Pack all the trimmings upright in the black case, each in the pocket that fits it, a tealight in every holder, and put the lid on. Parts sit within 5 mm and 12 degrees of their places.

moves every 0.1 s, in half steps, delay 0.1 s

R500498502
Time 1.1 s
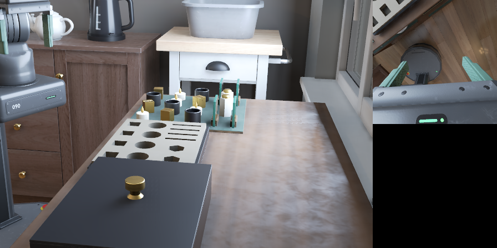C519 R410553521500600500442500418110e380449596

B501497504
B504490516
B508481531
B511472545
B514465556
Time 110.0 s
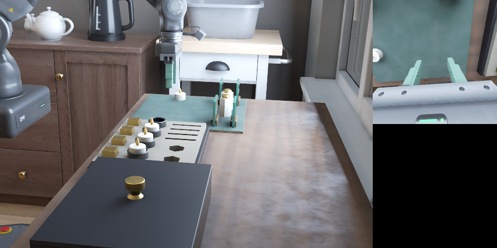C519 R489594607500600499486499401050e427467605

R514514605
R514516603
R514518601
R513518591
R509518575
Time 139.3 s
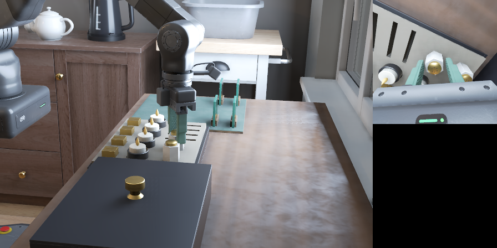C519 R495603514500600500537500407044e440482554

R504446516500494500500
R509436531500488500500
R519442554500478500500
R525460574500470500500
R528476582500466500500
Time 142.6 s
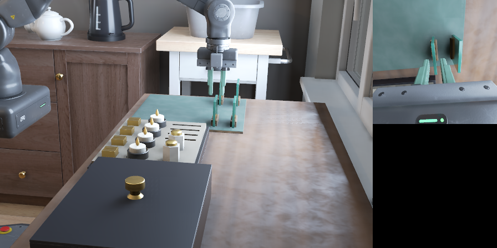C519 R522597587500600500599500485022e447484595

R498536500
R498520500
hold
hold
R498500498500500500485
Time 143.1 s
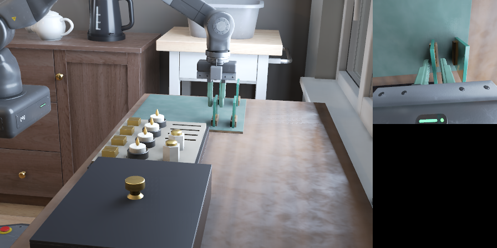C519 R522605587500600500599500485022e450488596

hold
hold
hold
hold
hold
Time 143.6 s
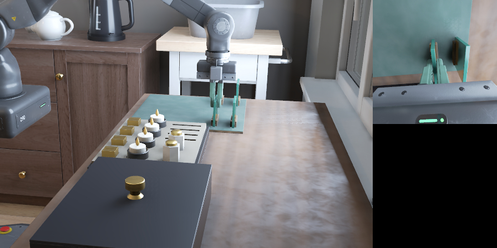C519 R522605587500600500599500485007e450488596

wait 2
R498478500
R498456498
R493446487500508498500
R487448473500518498500
R482460464500528500500
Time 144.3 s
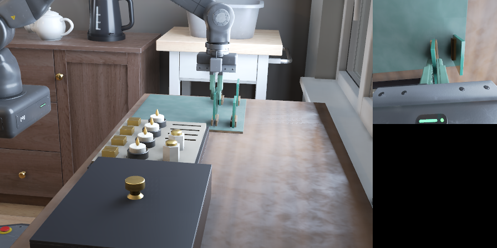C519 R521598586500600500599500483007e447484595

R480472458500534500500
R480480456500538500500
R480484456500538500500
R480488456500536500500
R478490456500536500500
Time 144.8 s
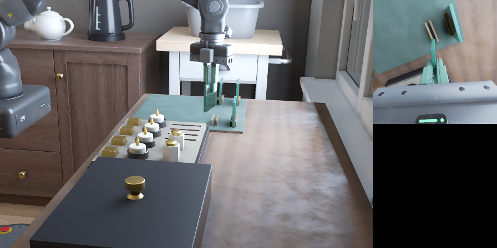C519 R516590575500600500588499453007e442478589

R478492456500538500500
R480492456500538500500
R480494458500536500500
R480494458500536500500
R478494456500536500500
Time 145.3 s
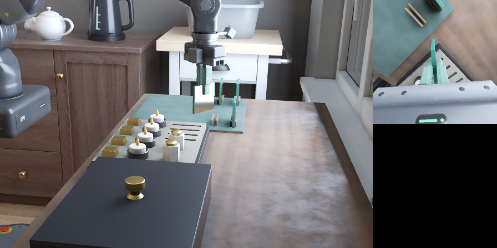C519 R511589563500600500566500425007e439475582

R478494456500536500500
R480496456500538500500
R480496458500538500500
R480498458500536500500
R480498458500536500500
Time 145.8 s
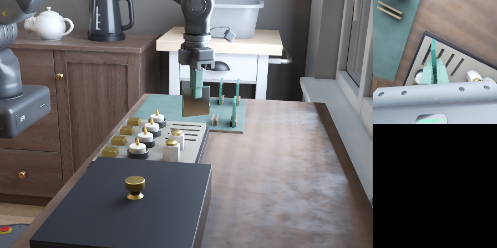C519 R506588550500600500535500406007e437473576

R478500456500536500500
R478502456500536500500
R480504456500538500500
R480506458500536500500
R478512458498526500500
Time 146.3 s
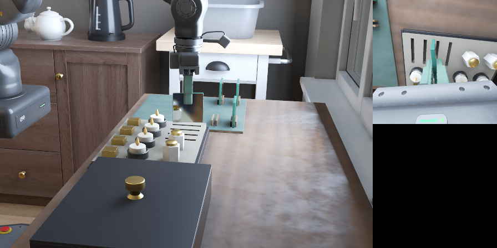C519 R500589538500600500501500400007e435472570

R480518458498518500500
R485522471
R493520487500502500500
R496512496
R498502500
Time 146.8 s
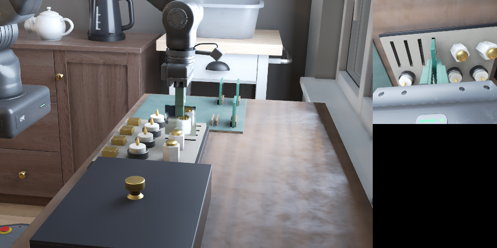C519 R496594529500600500486500401007e436474564

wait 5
R498498502
hold
hold
hold
R500502502
R500506502
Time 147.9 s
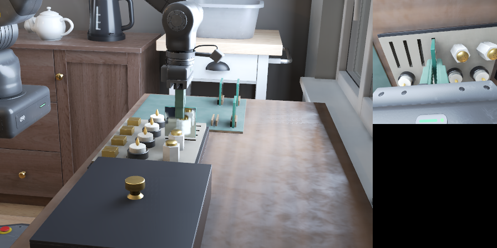C519 R496595529500600500486500401007e436475564

R498510502
R498514502
R498524500
R498532500
R498522500
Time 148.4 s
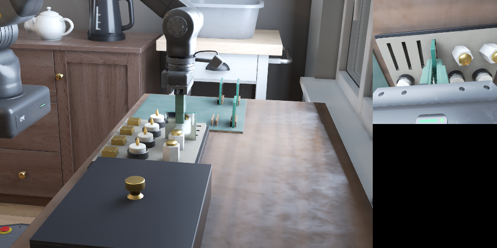C519 R497599530500600500486500401007e438477564

hold
hold
R498498502500500500509
hold
hold
hold
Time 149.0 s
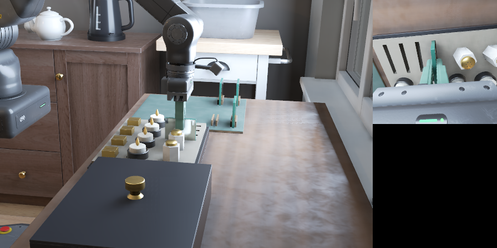C519 R496602530500600500486500401007e439478564

R500496500
R500488500
R498476500
R498466500
R500462504500500500505
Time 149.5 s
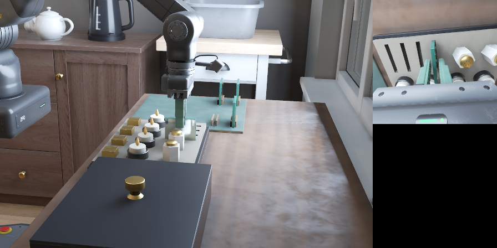C519 R497599530500600500486500401016e438477564

R508456515500490500500
R517456529500480500500
R524466538500470500500
R526480540500466500500
R528488541500464500500
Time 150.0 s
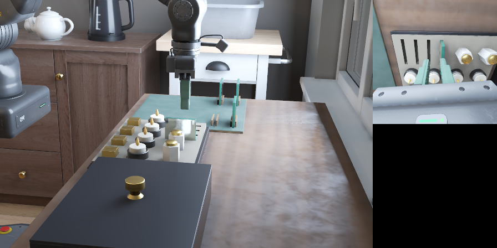C519 R500589535500600500500500400021e435473568

R528494541500464500500
R528496543500464500500
R526496542500464500500
R526498542500464500500
R528500541502464498500
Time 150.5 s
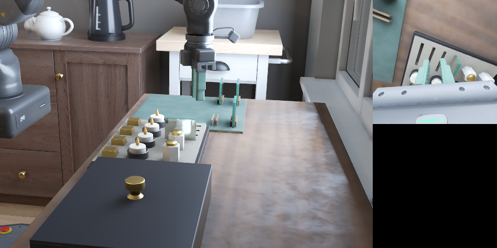C519 R508587546500600499534500406021e438474574

R526502542502464498500
R526500542500462500500
R526500542500462500500
R528502541500464500500
R528504541500466500500
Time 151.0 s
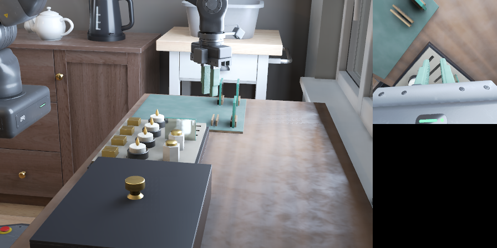C519 R516588558500600500565500424021e442478580

R528504541500464500500
R526504540500464500500
R526504542500464498500
R528504541500464498500
R526506542500464500500
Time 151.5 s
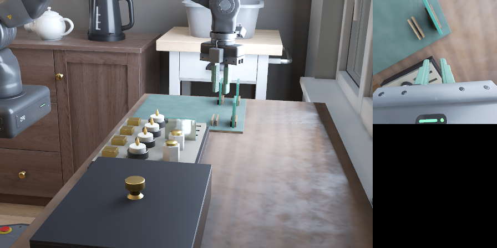C519 R524589569500600500587500450021e446482586

R526508540500464500500
R528508540502464500500
R528512541502472500500
R526514540500482500500
R519516530500490498500
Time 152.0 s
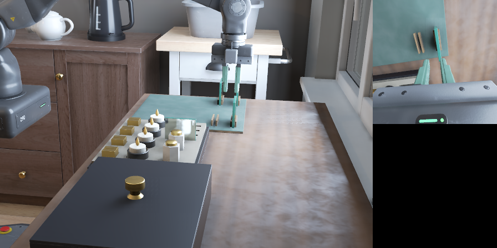C519 R532592581500600500598500481021e451489592

R510516517
R503510506
R500502502500500500500
hold
hold
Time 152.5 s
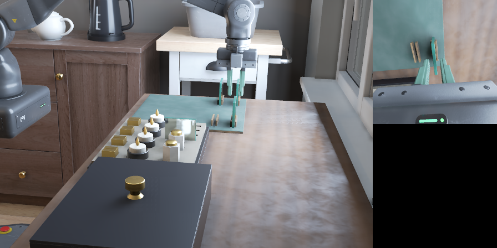C519 R535595585500600500599500485021e454493594

hold
hold
R498498498
R498498496
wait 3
R498518500
R496538500
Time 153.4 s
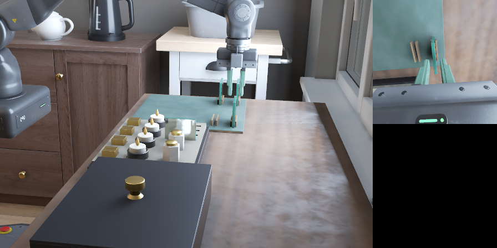C519 R535595585500600500599500485021e454493594

R496544500
R498534500
R500520500
hold
hold
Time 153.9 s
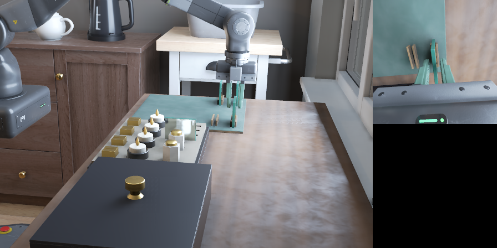C519 R535605585500600500599500485021e456497595

R498496498500500500486
hold
hold
hold
hold
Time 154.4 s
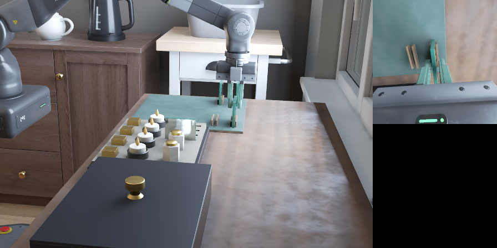C519 R535605585500600500599500485007e456498594

hold
R498498500
R498498500500500500497
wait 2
R498478500
R496458498500502500500
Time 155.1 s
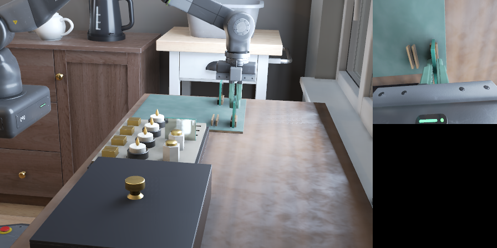C519 R535605585500600500599500485007e457498594

R489446489500510498500
R482450478500518500500
R475460470500528500500
R470472465500534500500
R470480463500536500500
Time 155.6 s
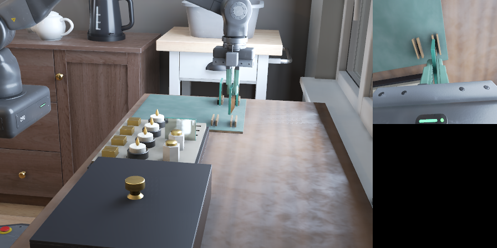C519 R532593581500600500596500472007e451489592

R470484465500536500500
R470488465500538500500
R468490463500538500500
R468490465500536500500
R470490465500536500500
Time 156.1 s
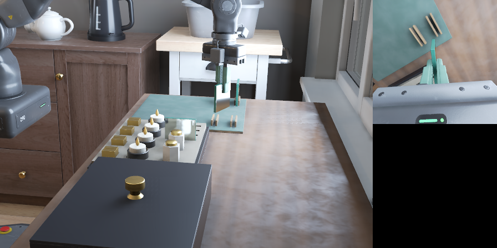C519 R524590571500600500580500440007e446482587

R470492465500536500500
R470494465500536500500
R470496465500536500500
R470496465500538500500
R468496465500538500500
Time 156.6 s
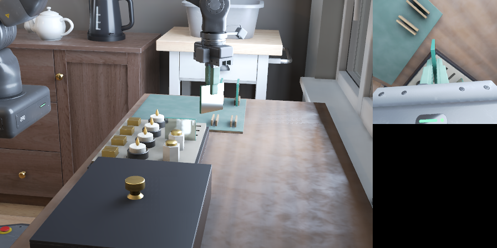C519 R516588562500600500555500417007e442478582

R470496465500536500500
R470496465500536500500
R470498465500536500500
R468500465500536500500
R468500465500538500500
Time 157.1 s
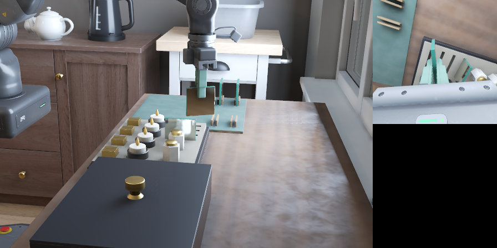C519 R508588552500600500522500403007e438474577

R470502465500538500500
R470506465500534500500
R470514465500526500500
R471520467500518500500
R478522478
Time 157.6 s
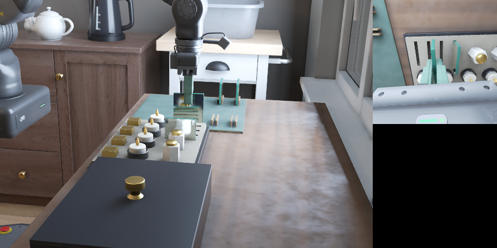C519 R501590542500600500490500401007e435472571

R489520489498502500500
R496512496
R498502500500500500500
hold
hold
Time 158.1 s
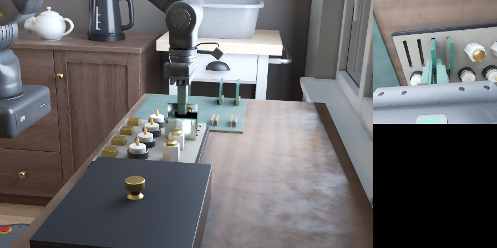C519 R498595538500600500486500401007e436474569

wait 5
R500500502
R500504502
R498510502
R498514500
R498526500
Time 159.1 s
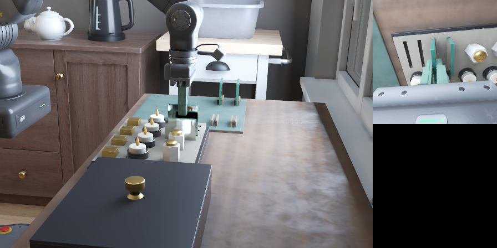C519 R498595538500600500486500401007e437474569

R498534500
R498522502
hold
hold
R498498500
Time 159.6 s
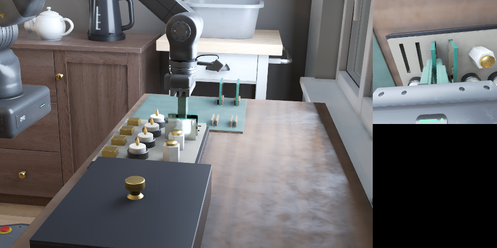C519 R498602539500600500486500401007e440477569

R498500500500500500509
hold
hold
hold
R498496500
R498486500
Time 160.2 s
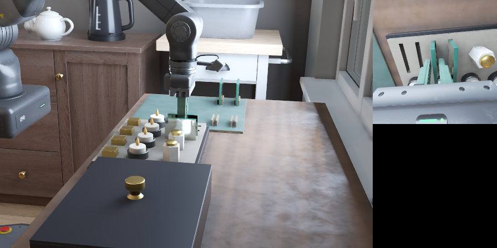C519 R498602539500600500486500401016e440477569

R498476500
R500468500
R500460504500500500506
R504452522500492500500
R512446543500484500500
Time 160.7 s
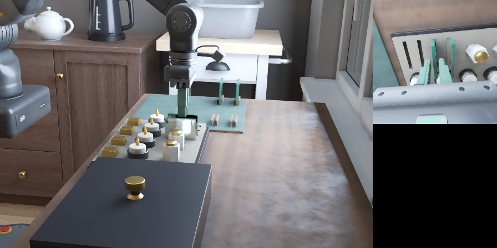C519 R498595539500600500486500401016e437474569

R518458561500474500500
R519474571500468500500
R521486574500466500500
R521490574500464500500
R521494574500464500500
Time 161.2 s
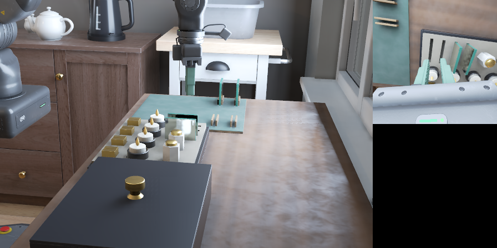C519 R503586555500600500511500401022e434470579

R521496572500466500500
R521500572502466500500
R521500574502464500500
R521500574500464500500
R519502574500466500500
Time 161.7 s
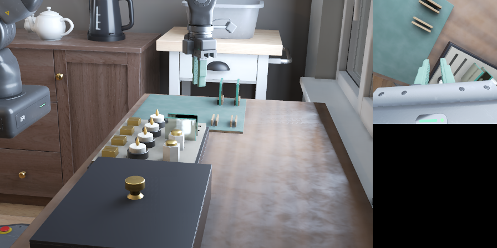C519 R509585575500600500543500410022e436472589

R521504572500466498500
R521504572502464498500
R521504572502464500500
R521506572500466500500
R521506572500466500500
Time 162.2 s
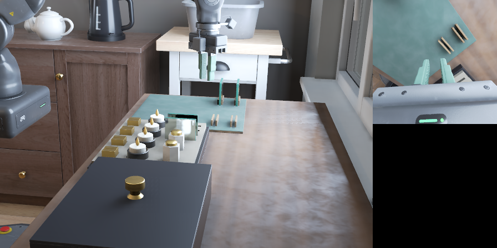C519 R515586596500600500571500430022e439475599

R521504572500466500500
R519506573500464500500
R521508572502464500500
R521508572502466500500
R521508572500466500500
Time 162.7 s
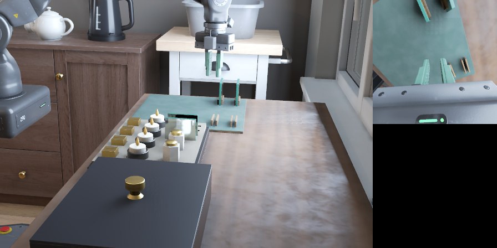C519 R522589616500600500590500457022e443482610

R521510572500464498500
R519512571502468498500
R518512565502478500500
R518516557500490500500
R512516539
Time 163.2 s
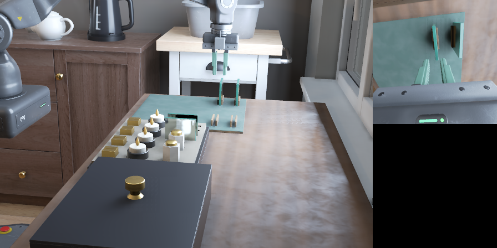C519 R528592636500600500599500485022e446492620

R504514520
R499506506
hold
hold
R500498498
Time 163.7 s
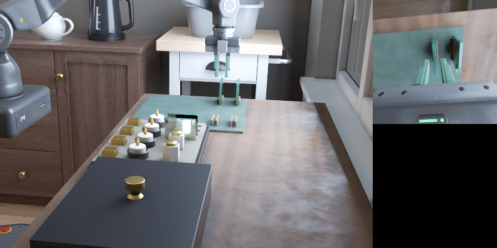C519 R529595642500600499599500487022e448496624

hold
R498502498
R498518496
R498536496
R498542496
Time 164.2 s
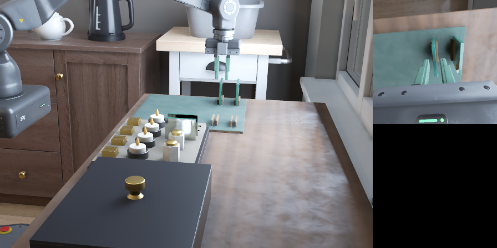C519 R529599642500600500599500486022e448497624

R498534498
R498520498
hold
hold
R498496498500500500485
hold
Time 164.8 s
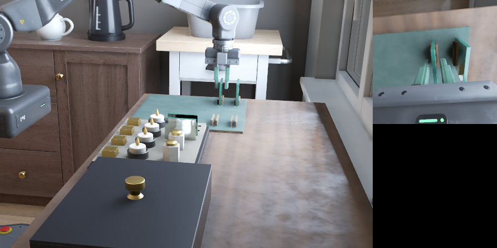C519 R529605642500600500599500486022e450501625

hold
hold
hold
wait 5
R498476496
R495456494
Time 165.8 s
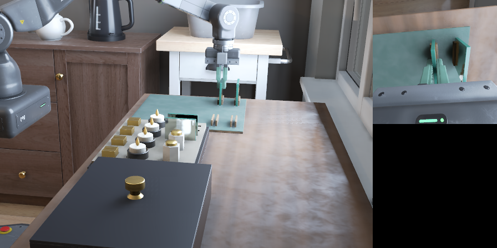C519 R529605642500600499599500486007e450501625

R492444483502506500500
R489446469500514500500
R483452449500522500500
R478464436500530500500
R475474430500536500500
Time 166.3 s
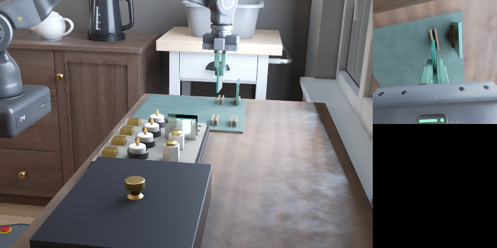C519 R527592633500600500596500474007e446491620

R475480432500536500500
R477486432500536500500
R477488430500536500500
R475490430500536500500
R475492430500536500500
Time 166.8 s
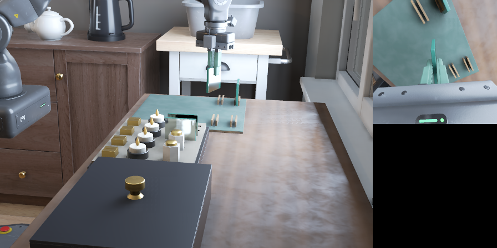C519 R521588614500600500582500442007e442481609

R477494432500534500500
R477494432500534500500
R475496432500536500500
R475498432498536500500
R475498430498536500500
